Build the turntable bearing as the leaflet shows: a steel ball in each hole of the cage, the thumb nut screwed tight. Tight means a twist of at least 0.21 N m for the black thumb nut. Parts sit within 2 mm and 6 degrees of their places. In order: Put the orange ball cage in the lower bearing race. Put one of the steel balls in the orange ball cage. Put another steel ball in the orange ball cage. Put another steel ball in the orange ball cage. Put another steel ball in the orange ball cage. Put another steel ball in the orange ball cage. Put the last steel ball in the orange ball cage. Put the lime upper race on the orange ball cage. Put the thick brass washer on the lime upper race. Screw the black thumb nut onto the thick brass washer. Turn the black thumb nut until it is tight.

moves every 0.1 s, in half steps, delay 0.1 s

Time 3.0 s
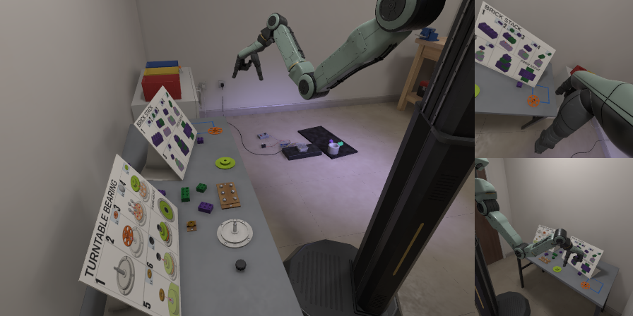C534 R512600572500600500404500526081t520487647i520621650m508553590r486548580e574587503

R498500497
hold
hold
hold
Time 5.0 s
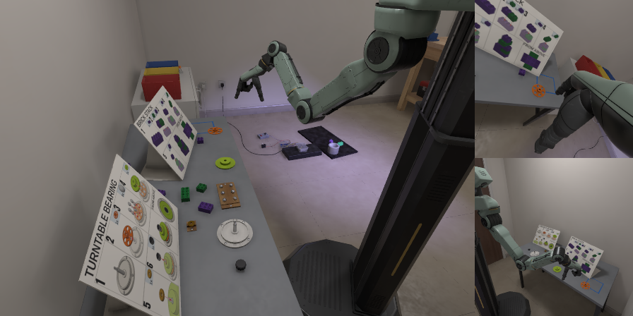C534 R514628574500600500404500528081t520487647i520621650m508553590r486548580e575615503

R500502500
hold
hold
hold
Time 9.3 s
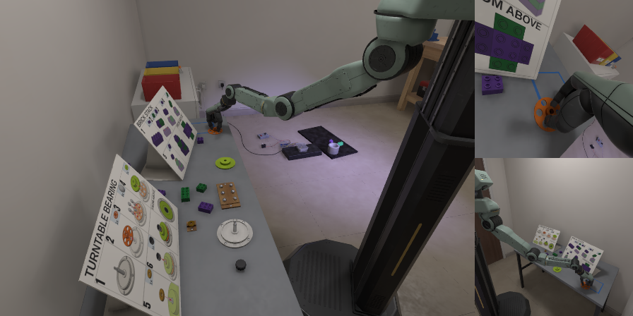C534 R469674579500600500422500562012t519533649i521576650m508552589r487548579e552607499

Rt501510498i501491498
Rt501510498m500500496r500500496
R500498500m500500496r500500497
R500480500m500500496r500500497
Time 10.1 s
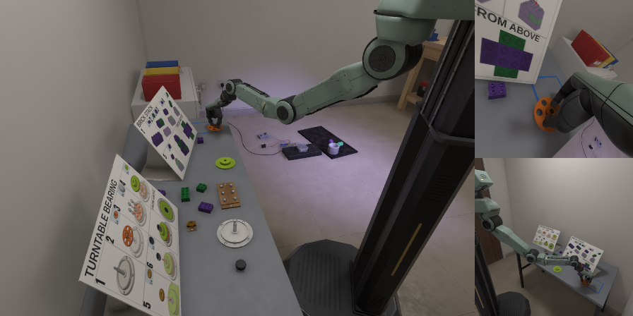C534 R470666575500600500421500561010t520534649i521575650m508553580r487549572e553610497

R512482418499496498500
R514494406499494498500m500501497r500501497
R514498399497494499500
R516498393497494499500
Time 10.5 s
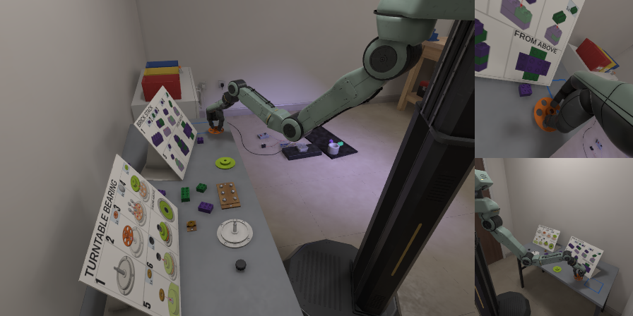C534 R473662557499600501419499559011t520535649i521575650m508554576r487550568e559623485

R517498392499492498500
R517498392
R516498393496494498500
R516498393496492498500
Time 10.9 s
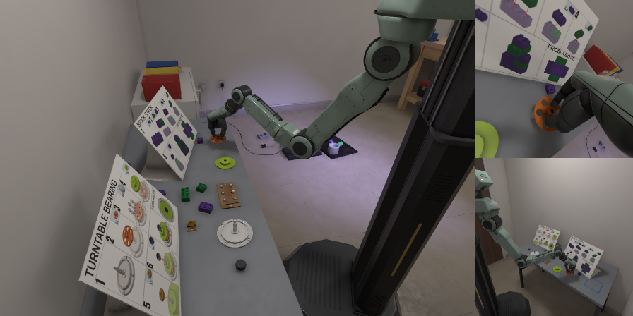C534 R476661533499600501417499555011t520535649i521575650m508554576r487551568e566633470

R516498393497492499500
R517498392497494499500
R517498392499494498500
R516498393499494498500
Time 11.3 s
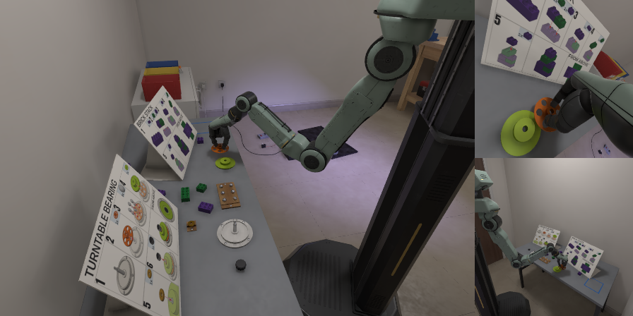C534 R480661510499600501414499551011t520535649i521575650m508554576r487551568e574640458

R516498393497494499500
R517498392497492499500
R517498392499492498500
R516498393499494498500
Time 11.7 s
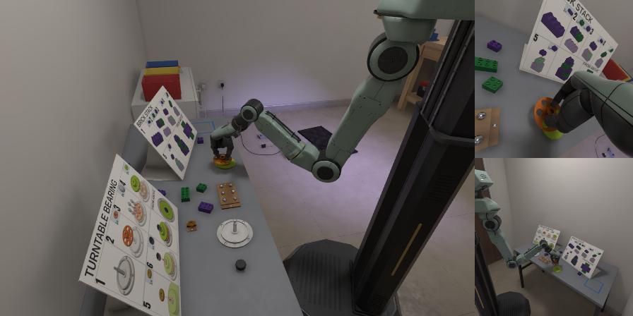C534 R484660489499600501412499547011t520535649i521575650m508554576r487551568e582644448

R515498391497494499500
R516498393497494499500
R516498393497494499500
R516498393497492499500
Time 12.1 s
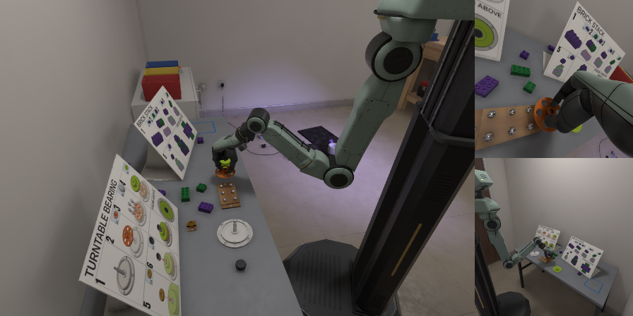C534 R488659462499600501410499543011t520535649i521575650m508554576r487551568e590645441

R517498392499492498500
R517498392499494498500
R516496393497494499500
R516496393497492499500
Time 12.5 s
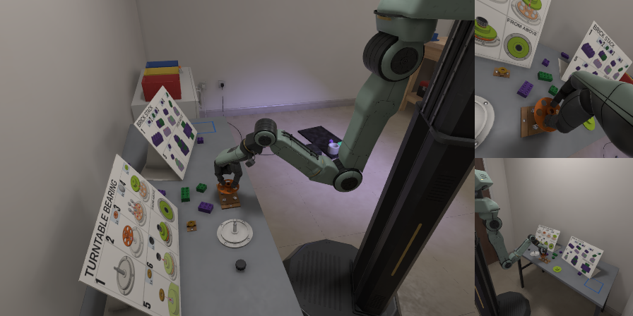C534 R491658442500600501408499539011t520535649i521575650m508554576r487551568e594646438

R516498393499492498500
R516498393499494498500
R516496393497494499500
R514496399497494499500
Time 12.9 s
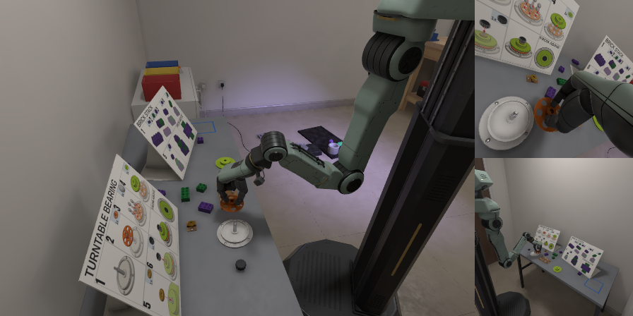C534 R496657415500600501406499535011t520535649i521575650m508554576r487551568e594646435

R512498418497494499500
R509500444
R504500475
R500498493
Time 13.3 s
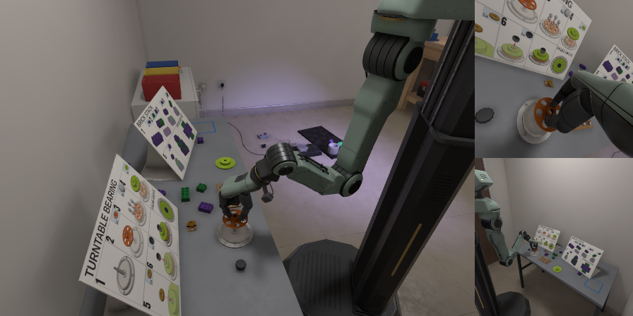C534 R498657400499600500405499532011t520535649i521575650m508554576r487551568e592645431

hold
hold
R498506501
R496514500
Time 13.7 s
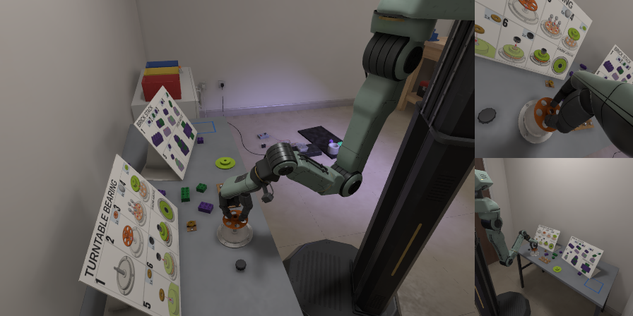C534 R498657399500600500405500532011t520535649i521575650m508554576r487551568e591645431

R497522499
R500524500
R500526500500498500500
R500530500
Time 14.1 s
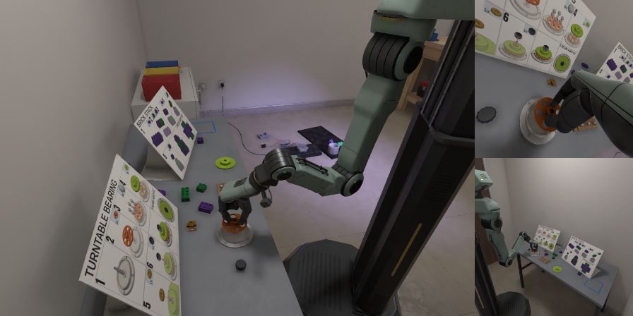C534 R498662399500600500405500531011t520535649i521575650m508554576r487551568e593646432

R500532500
R500530500
R500524500
R500516500t500507498i501494498r500501500
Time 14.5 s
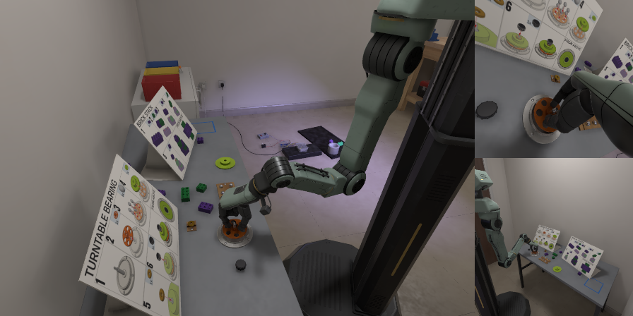C534 R498669399500600500405500531011t520534649i521575650m508554576r487551568e596646433

R500510500t500503499i500498499
R500506500t500499500i500501500r500499500
Rr500499500
Rt500499500i500501500
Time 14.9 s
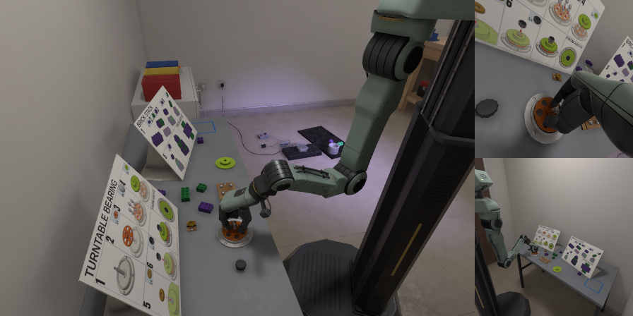C534 R498671399500600500405500531013t519533649i521576650m508554576r487551568e597646434

hold
Rt500497500i499503500
Rt500496500i499504500
R500494500m500500501r500500501
R500470500t501500500i500503500m500499506r500499506
R500446500i500501500m500499505r500498507
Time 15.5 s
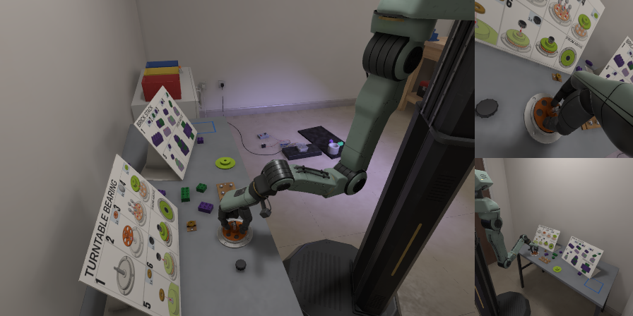C534 R498670399500600500405500531019t519529649i520580650m508554576r487550568e597646434

R500438500t500502500m500499508r500498508
R500446500m500500505r500499506
R500470500m500501505r500500504
Rm500500503
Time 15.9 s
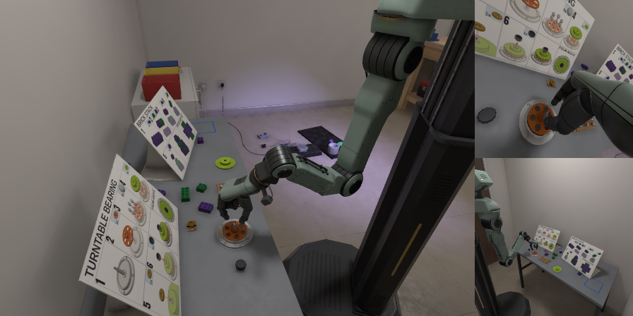C534 R498658399500600500405500531017t520531649i520582650m508552584r487548577e592645431

Rm500500503r500500501
Rr500500501
Rm499500502
Rt500494501i499507501
Rt500481502i499522502m500500501
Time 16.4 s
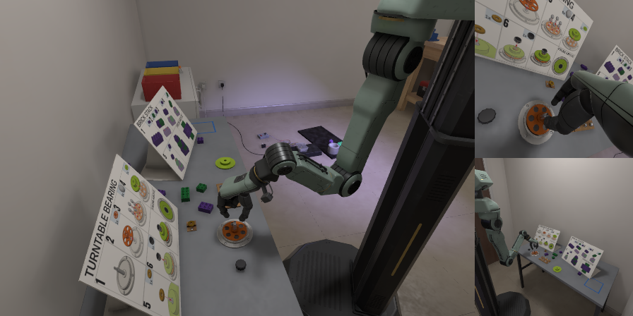C534 R498657399500600500405500531017t519531649i520582650m508552588r487548580e591645431

Rt500468501i499531500
Rt500466498i500530497
Rt500474497i500522496
hold
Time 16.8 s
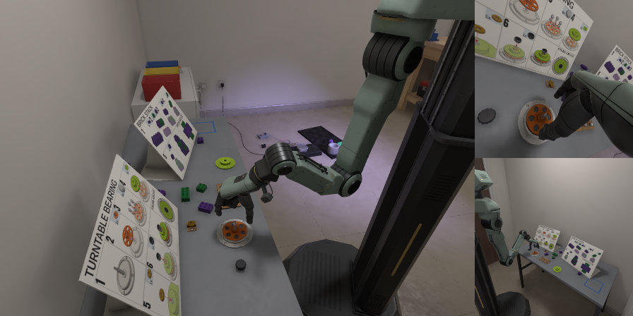C534 R498657399500600500405500531063t519501650i519613651m508552589r487548580e591645431

hold
hold
hold
R498502515500492500500t500506501i500493502
R492506533500484500500t500510501i500489502
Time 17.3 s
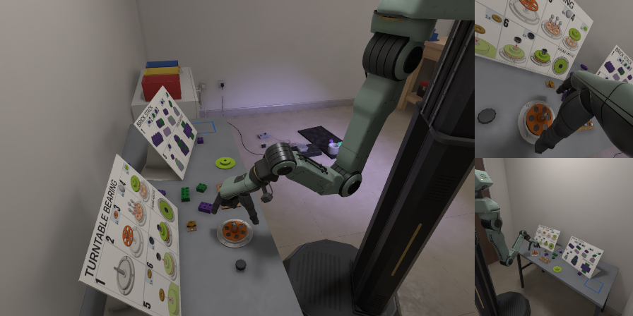C534 R498657399500600500405500531083t519487647i519625648m508552589r487548580e591645431

R487508549500476500500t500512501i500487501
R485510560500470500500t500511500i500489500
R483512566500466500500t500510500i500490500
R483512566501466502500t500510500i500490498
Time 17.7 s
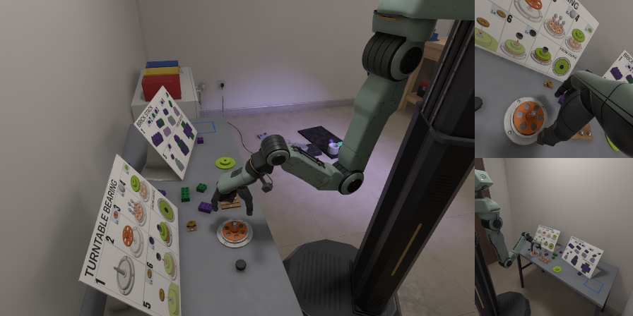C534 R495659409501600500401501513062t519500649i519610650m508552589r487548580e594646435

R483512566501468502500t500509497i500490492
R483512566500468500500t500510490i501490486
R481510567500466500500t502511484i503491483
R481512567501466502500t502509484i503491489
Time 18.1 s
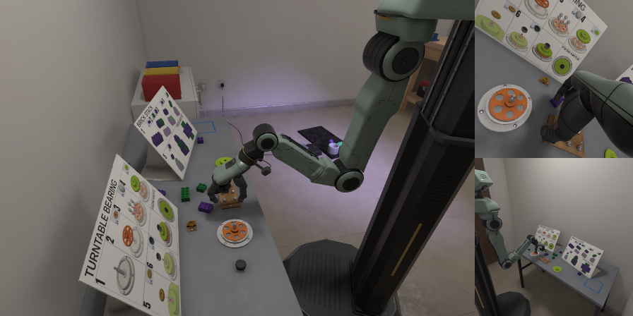C534 R491662424501600500401501487041t520514645i520595642m508552589r487548580e595646438

R483512566501468502500t502508490i502491495
R483512566500468500500t501508495i501491499
R483512566500466500500t500510499i500495500
R480510565500466500500t500508499i500495500
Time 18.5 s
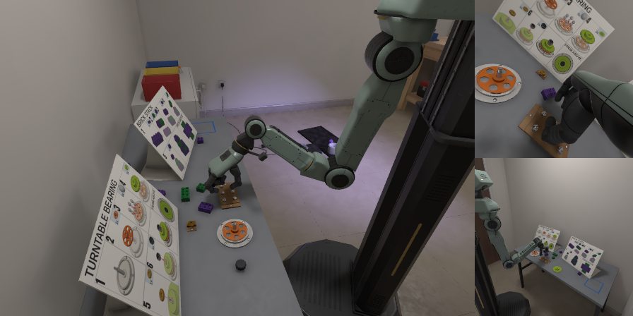C534 R487664438500600500408500462023t522525629i523583631m508552589r487548580e589645441

R482510564500468500500i501495500
R485510560502470499500t500500499
R489508548502476499500t500500501i500498500
R492506533500484500500t500502500
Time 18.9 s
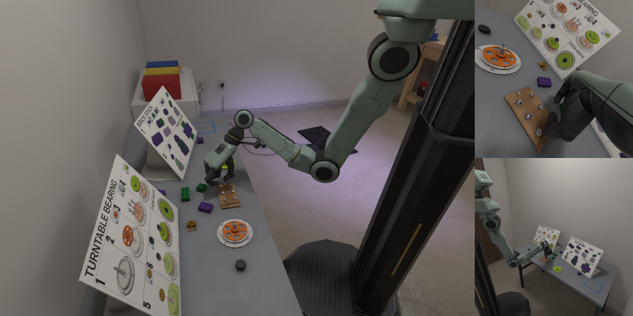C534 R483667453500600500420500440013t522533628i524577631m508552589r487548580e579643448

R496504516500492500500t500502500
R499500505t500501499i500498499m500500499r500500499
Rt500501500i500500499m500500501r500501500
Ri500501500r500500501
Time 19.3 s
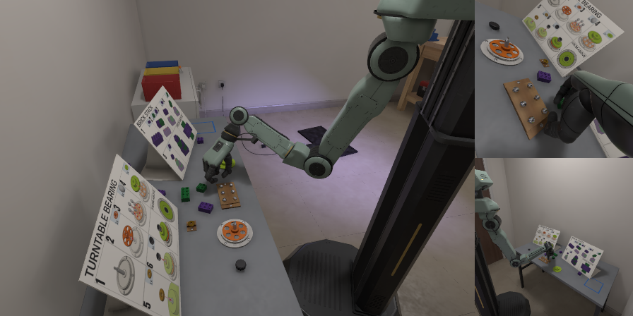C534 R482668457500600499425500433010t522535628i524576630m508552589r487548579e575641451

Rr500500501
Rt500501500i500500501
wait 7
R503520493
R505540488
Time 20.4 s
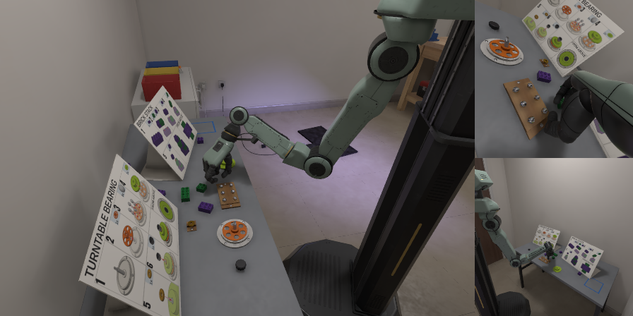C534 R482668457500600500425500434010t522536629i524577631m508552590r487548580e575642450

R503542489
R501532495t500501500i500498500
R502520499t500504500i501495500
Rt500504500i501494500
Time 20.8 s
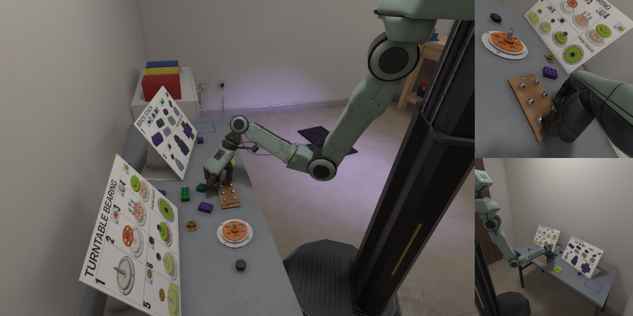C534 R483676455500600500425500434009t522536629i524576631m508552590r487548580e578643449

R500500500i501494500
Rt500497500i500495500
Rt500498499i500499499
Rt500501498i500498498m500500498r500500498
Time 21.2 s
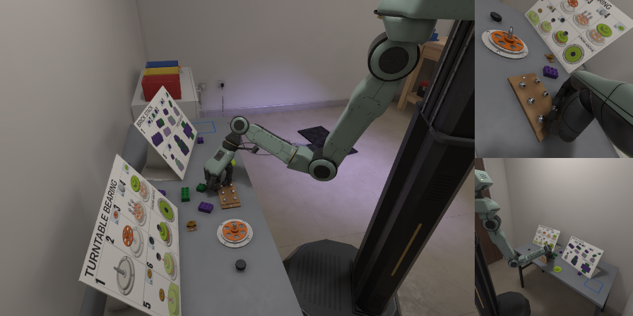C534 R483677455500600500425500434004t522538629i524570631m508552590r487548580e579643449

Rt500503499i500497498m500499496r500500496
R500500500t500503499
R500498500t501503500i501497499m500500496r500500496
R500484500t501504499i501497499m500500496r500500497
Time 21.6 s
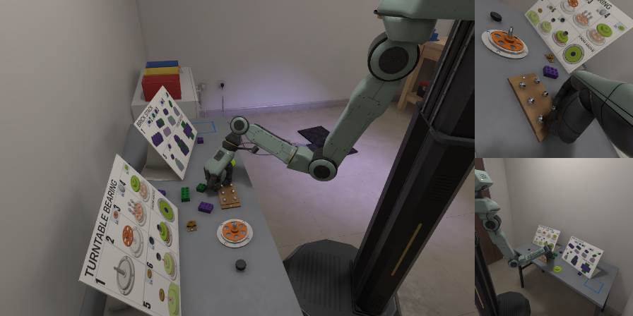C534 R483677455500600500425500434003t522538628i524568630m508552587r487548577e579643449

R500466496m500500496r500500497
R503458473t500504499i500496499m500500496r500500497
R509462444m500500496r500501497
R511478421
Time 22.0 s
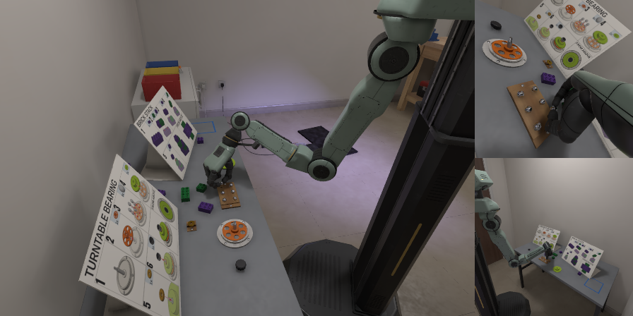C534 R483670451500600500425500434002t522539628i525568631m508552581r487549572e578643448

R511492410m500501498r500501498
R512498407
R512500407r500501498
R514500406
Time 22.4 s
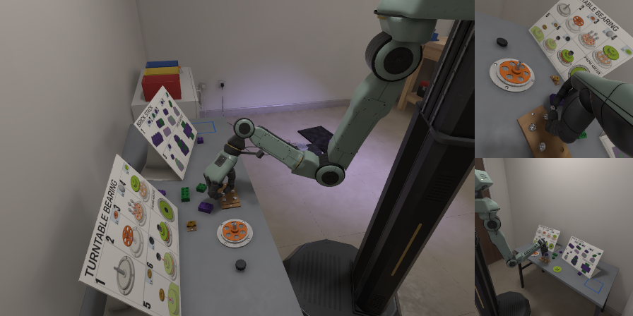C534 R486667431500600500425500434003t522539629i524568631m508553578r487550570e582644443

R514500406
R512500407
R511502412
R509506432
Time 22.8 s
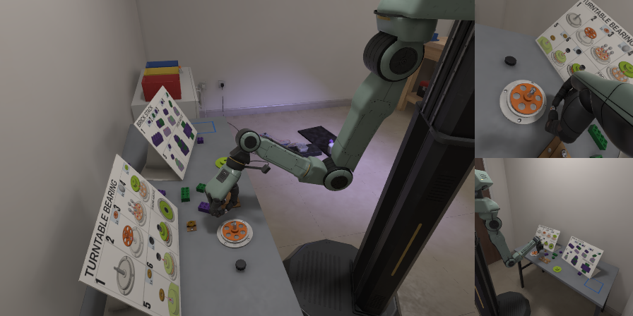C534 R489668410500600500425501434003t522539629i524568631m508553578r487550569e586645438

R507508454
R505506476
R500502493
hold
